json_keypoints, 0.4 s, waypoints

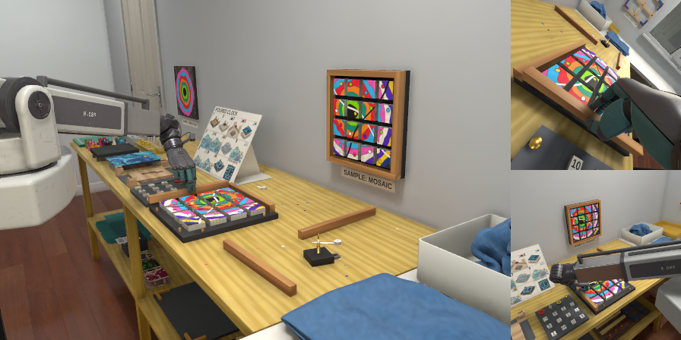R 434 439 857, 4 -3 -100, 30 -95 4, 12, tips 15 34 122, 23 62 123, 6 62 123, -8 29 71, -16 29 62. Base. Camera 341 -975 1289, 21 94 -26, 97 -23 -4
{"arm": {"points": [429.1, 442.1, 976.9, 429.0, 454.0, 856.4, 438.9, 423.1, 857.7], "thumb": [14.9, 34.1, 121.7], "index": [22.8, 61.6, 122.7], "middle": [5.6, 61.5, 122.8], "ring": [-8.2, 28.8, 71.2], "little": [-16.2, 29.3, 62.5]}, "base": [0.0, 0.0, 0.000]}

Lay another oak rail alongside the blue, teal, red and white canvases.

{"arm": {"points": [429.3, 441.3, 970.5, 430.9, 447.8, 850.2, 437.3, 427.8, 851.1], "thumb": [17.2, 54.4, 113.2], "index": [21.8, 50.9, 120.2], "middle": [5.7, 50.6, 118.1], "ring": [-8.4, 28.8, 69.3], "little": [-15.6, 29.6, 64.0]}, "base": [-0.1, 0.0, 0.000]}
